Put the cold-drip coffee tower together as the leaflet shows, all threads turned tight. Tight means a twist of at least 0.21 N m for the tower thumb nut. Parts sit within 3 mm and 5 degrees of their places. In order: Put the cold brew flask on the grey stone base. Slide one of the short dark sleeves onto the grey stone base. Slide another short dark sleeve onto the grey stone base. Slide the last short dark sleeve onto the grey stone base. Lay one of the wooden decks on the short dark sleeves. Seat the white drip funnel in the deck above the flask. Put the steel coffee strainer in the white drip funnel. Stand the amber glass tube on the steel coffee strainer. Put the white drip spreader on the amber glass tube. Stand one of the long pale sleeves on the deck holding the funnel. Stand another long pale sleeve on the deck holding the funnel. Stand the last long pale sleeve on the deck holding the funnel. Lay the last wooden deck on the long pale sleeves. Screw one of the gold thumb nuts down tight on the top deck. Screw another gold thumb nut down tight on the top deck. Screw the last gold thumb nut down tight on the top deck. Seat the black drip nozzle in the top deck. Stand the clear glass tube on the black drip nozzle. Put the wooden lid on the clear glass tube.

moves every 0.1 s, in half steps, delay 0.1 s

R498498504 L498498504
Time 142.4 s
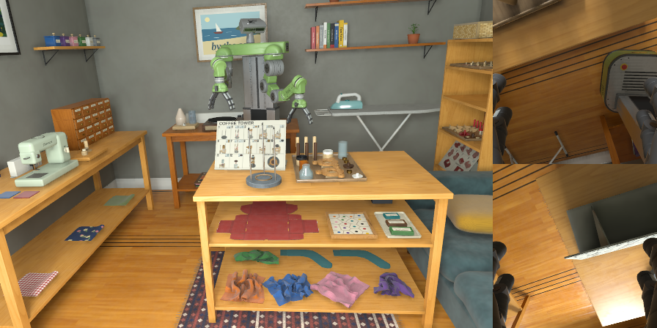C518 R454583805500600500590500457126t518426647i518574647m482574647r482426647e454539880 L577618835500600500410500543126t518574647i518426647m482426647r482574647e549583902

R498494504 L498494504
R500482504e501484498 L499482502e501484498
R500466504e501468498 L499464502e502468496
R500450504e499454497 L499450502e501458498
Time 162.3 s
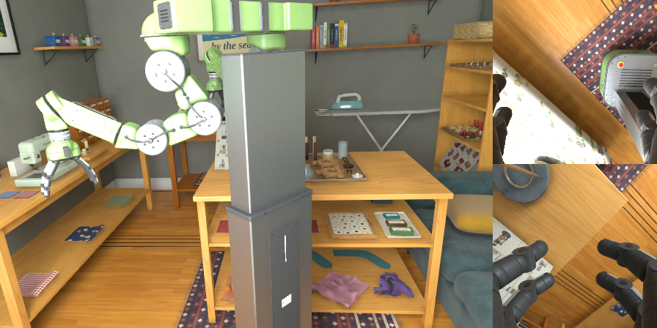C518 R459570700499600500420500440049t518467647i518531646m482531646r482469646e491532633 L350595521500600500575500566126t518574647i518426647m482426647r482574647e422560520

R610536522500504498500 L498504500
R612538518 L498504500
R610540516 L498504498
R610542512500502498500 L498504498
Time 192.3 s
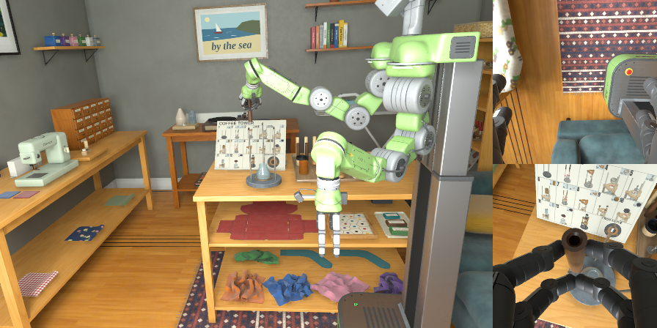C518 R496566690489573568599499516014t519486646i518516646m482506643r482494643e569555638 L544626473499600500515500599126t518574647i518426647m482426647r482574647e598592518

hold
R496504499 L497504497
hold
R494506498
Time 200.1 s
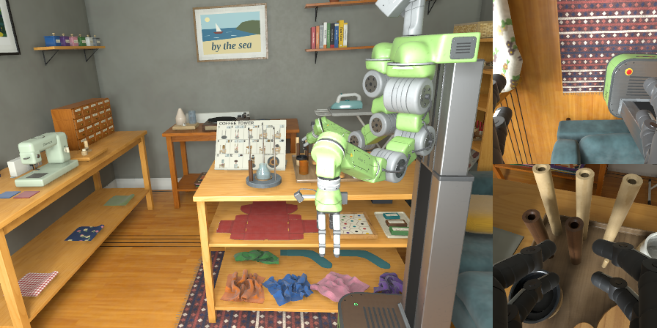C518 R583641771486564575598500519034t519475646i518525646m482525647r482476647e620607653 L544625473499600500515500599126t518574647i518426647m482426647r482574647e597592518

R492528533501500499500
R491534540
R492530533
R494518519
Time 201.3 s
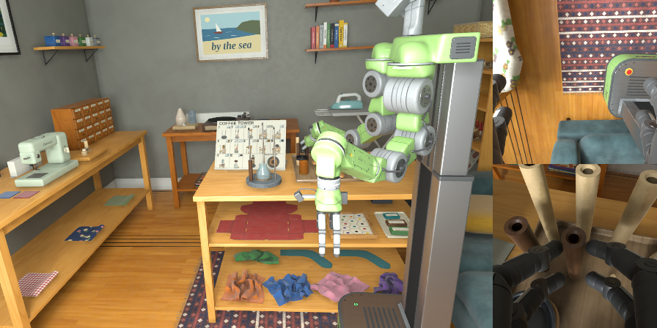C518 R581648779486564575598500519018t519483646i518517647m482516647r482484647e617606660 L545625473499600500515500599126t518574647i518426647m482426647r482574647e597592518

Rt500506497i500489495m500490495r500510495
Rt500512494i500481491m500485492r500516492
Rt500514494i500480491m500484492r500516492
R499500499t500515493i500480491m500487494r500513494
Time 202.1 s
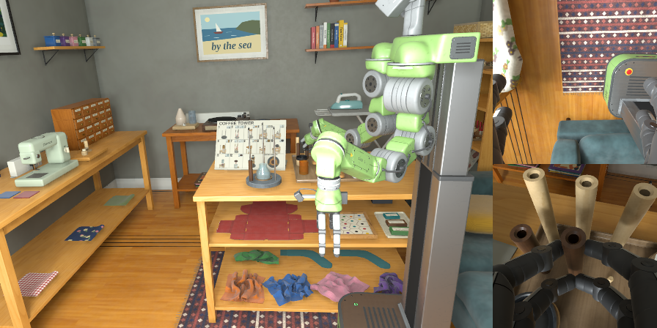C518 R581644779486564575598500519014t519485646i518515646m482506643r482495643e618606660 L545625473499600500515500599126t518574647i518426647m482426647r482574647e597592518

R481428470
R464428441
R453428423
R448430420
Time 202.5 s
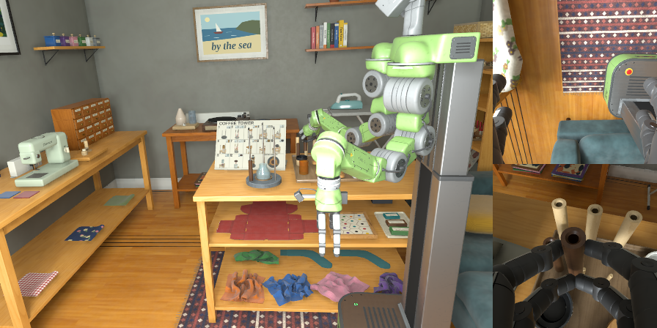C518 R577628771486564576598500519014t519485646i518515646m482506643r482495643e617603656 L545625473499600500515501599126t518574647i518426647m482426647r482574647e597592518

R447434418
R447434418
R450434418497496500500
R450432418497492500500
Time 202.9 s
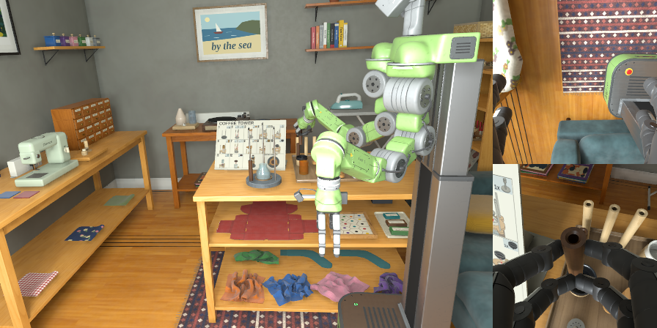C518 R567614755486564576598500519014t519485646i518515646m482506643r482495643e617601649 L544625473499600500515501599126t518574647i518426647m482426647r482574647e597592518

R450432418500492500500
R448430420500490500500
R450430421499490499500
R451428422499488499500
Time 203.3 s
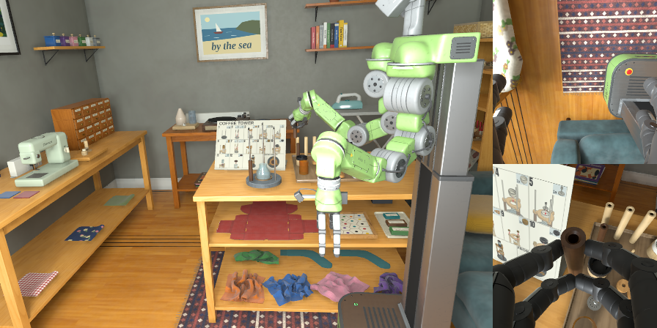C518 R558599738480564575597500525014t519485646i518515646m482506643r482495643e616598644 L545625473499600500515501599126t518574647i518426647m482426647r482574647e597592518

R451428422499488499500e490476491
R451426422500488500500e480482498
R451424422500490500500e469486505 Le512494508
R450424424499490499500e462484504 Le512492508
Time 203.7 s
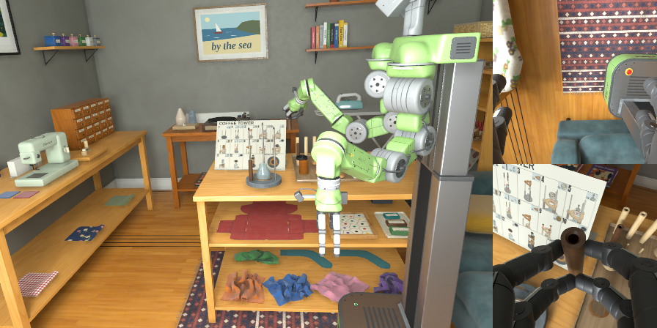C518 R549584723475564573594500533014t519485646i518515646m482506643r482495643e613593642 L545625473499600500515500599126t518574647i518426647m482426647r482574647e597592518

R449428422499488499500e462474501
R445434417499490499500e463472494
R444448410500492500500e459476485
R441464407500494500500e462480480
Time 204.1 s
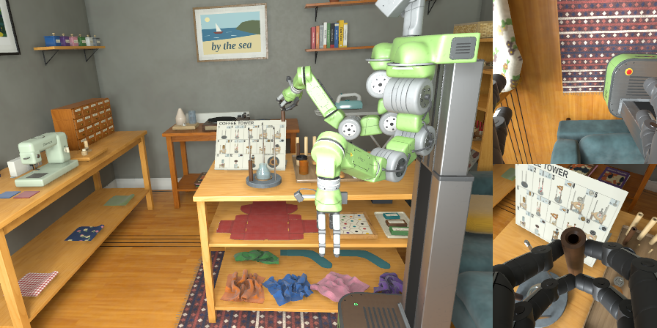C518 R539569706470564571592500540014t519485646i518515646m482506643r482495643e604589642 L545625473499600500515501599126t518574647i518426647m482426647r482574647e598592518

R442484411e473482473
R447498421e483486474
R461518441
R474528463
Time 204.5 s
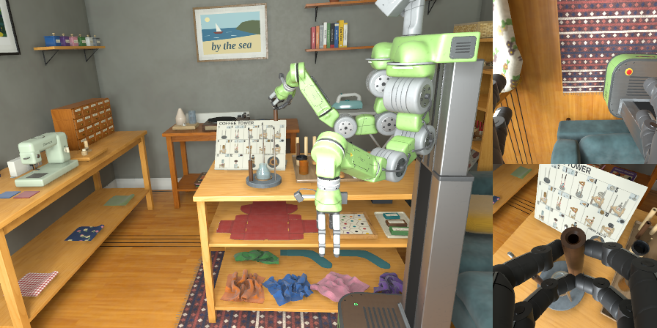C518 R528566689469564570591499541014t519485646i518515646m482506643r482495643e596585637 L544626473499600500515500599126t518574647i518426647m482426647r482574647e598592518

R486522482
hold
R497504497497498500500
hold
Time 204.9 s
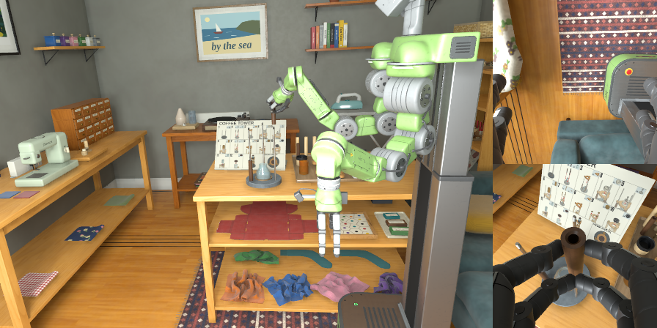C518 R527569686468564570591500541014t519485646i518515646m482506643r482495643e596587635 L545625473499600500515500599126t518574647i518426647m482426647r482574647e598592518

R496502499500500500500
hold
hold
R496508499
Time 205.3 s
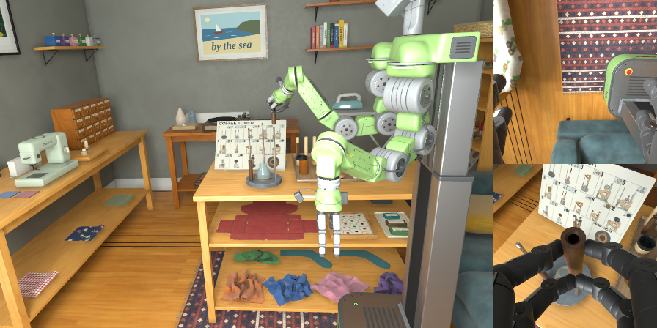C518 R527569686468564570591500542014t519485646i518515646m482506643r482495643e596587635 L544625473499600500515500599126t518574647i518426647m482426647r482574647e598592518

R496516499
R496524499t499515493i500481492
R496530499
R496542499
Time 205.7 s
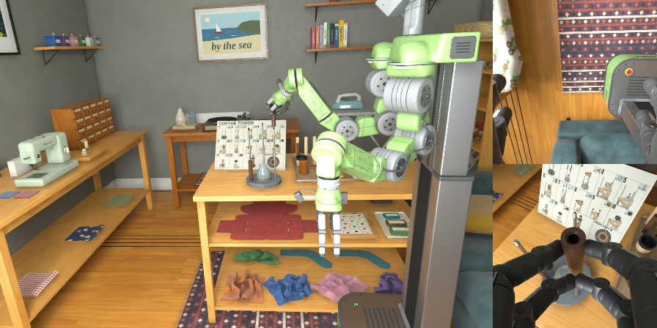C518 R527573686468564570591500542014t518485646i518515646m482506643r482495643e596588635 L545625473499600500515500599126t518574647i518426647m482426647r482574647e598592518

R497556497
R497576497
R496592499
R496602499
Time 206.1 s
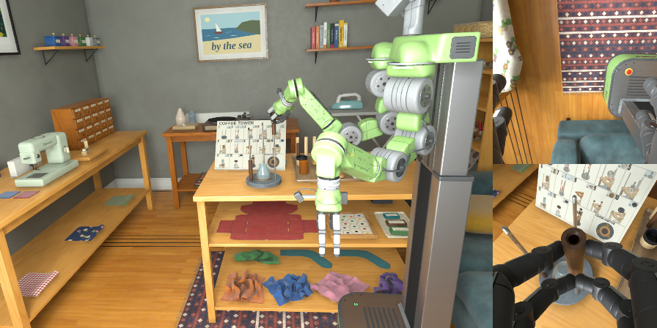C518 R526585686468564570591500542014t518485646i518515646m482506643r482495643e600595634 L544625473499600500515500599126t518574647i518426647m482426647r482574647e598592518

R497602497
R497602497
R497602497
R497602497
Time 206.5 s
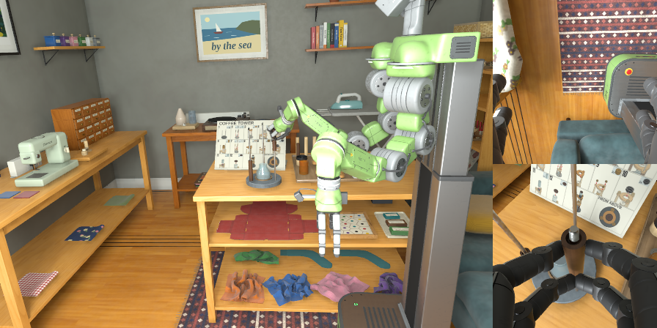C518 R526605686468564570591500541014t518485646i518515646m482506643r482495643e608605633 L545625473499600500515500599126t518574647i518426647m482426647r482574647e598592518

R497602497
R497602497
R497600497
R497592497
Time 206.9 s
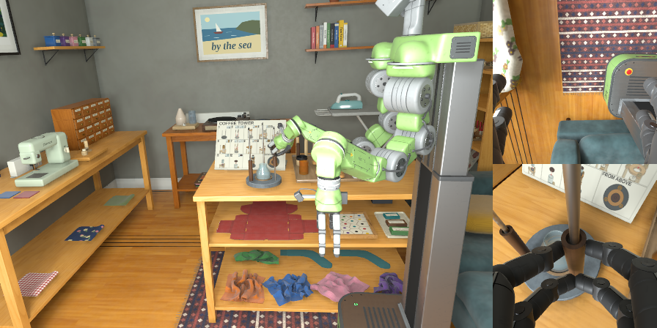C518 R526626686468564570591500541014t518485646i518515646m482506643r482495643e615611633 L545625473499600500515500599126t518574647i518426647m482426647r482574647e598592518

R499582499
R499566499
R499548499
R497528497
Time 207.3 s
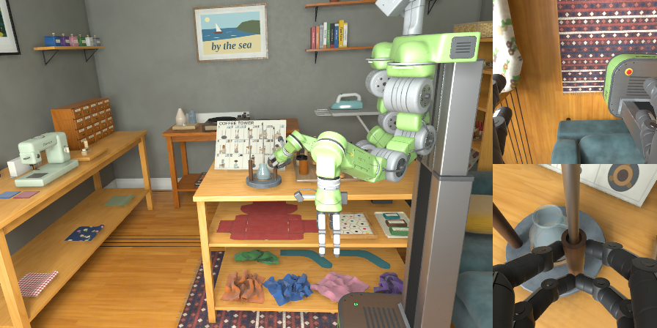C518 R527641686468564570591500541014t518485646i518515646m482506643r482495643e619615632 L544625473499600500515500599126t518574647i518426647m482426647r482574647e598592518

hold
Rt501515494i499480492
hold
Rt500511496i499484494m500491496r500509496
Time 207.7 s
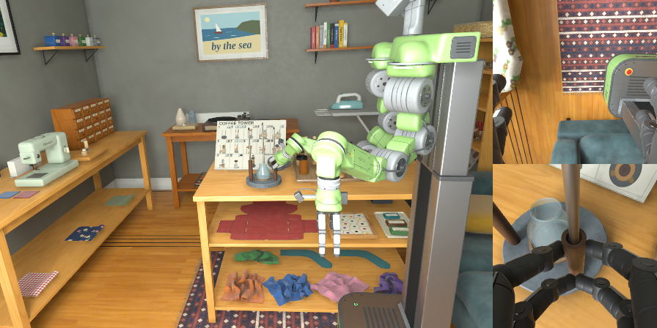C518 R526643686468564570591500542014t518485646i518515646m482506643r482495643e619616632 L545625473499600500515500599126t518574647i518426647m482426647r482574647e598592518

Rt499504499i500494499m500497499r500503499
Rt499499500i500501500m500501500r500499500
Rt500499500m500501500r500499500
Rt500498499i500501499m500502499r500498499
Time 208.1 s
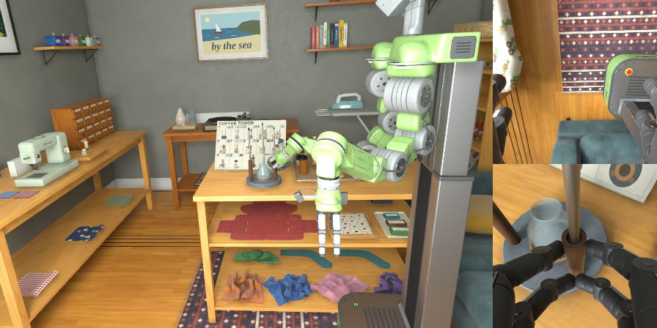C518 R526643686468564570591500542017t518484646i518517647m482507644r482493644e619616632 L545625473499600500515500599126t518574647i518426647m482426647r482574647e598592518

Rt500498500i500502500m500502500r500498500
R497502497t500494500i500506500m500508501r500492501
R499496492t500492500i500508500m500513502r500486502
R503488484t500494500i500506500m500514503r500486503
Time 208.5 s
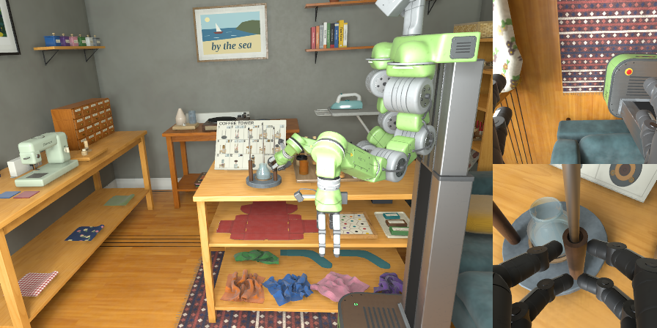C518 R527643686468564570591500542025t518480646i518520647m482511644r482489644e619616632 L544625473499600500515500599126t518574647i518426647m482426647r482574647e598592518

R508482475m500510502r500490502
R512472465r500494501
R518452452m500503501
R525432439
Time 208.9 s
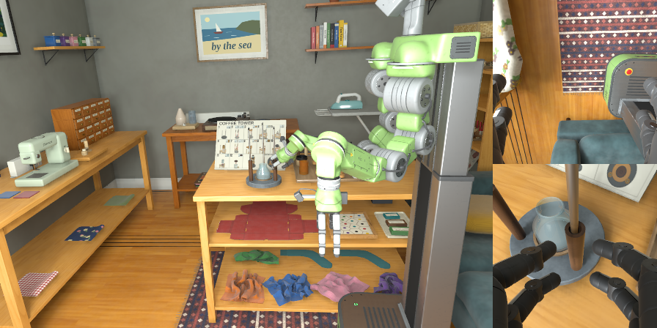C518 R529637680468564570591500542034t518475646i518525647m482523646r482476646e621615631 L544625473499600500515500599126t518574647i518426647m482426647r482574647e598592518

R525412442500500497500
R521402455m500501500
R514394481497500497500
R510392506
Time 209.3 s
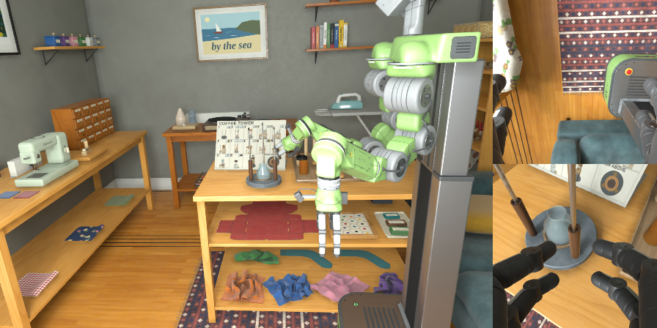C518 R535619670468564569591500542034t518475646i518525647m482525647r482475646e623611630 L545625473499600500515500599126t518574647i518426647m482426647r482574647e598592518

R506396535497502497500
R508406555497502497500
R510418573497500497500
R514428584
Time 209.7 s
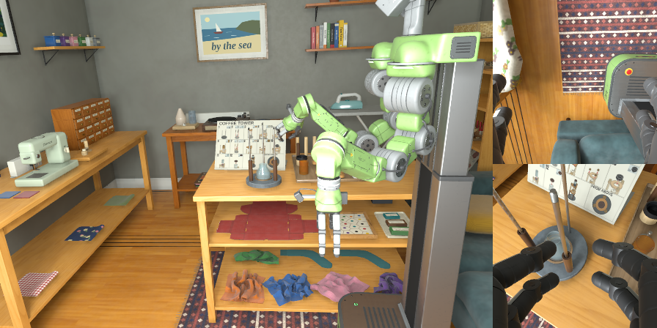C518 R537598678469567567591500542034t518475646i518525647m482525647r482475646e616604631 L544625473499600500515500599126t518574647i518426647m482426647r482574647e598592518

R520438592499500499500
R524448596499500499500
R527460599499500499500
R532468603499500499500
